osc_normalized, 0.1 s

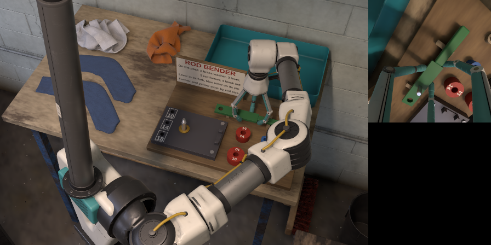R 651 44 41, -1 0 -100, -82 -57 0, 49, tips 0 -14 197, 31 23 200, -32 24 200. Camera -170 -567 1330, 39 46 -80, 75 -66 -1

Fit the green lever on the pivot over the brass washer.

[0.000, 0.000, 0.000, 0.000, 0.000, 0.000, 0.62, 0.000, 0.000, 0.000, -0.006, -0.004, 0.000, 0.009, -0.007, 0.000]
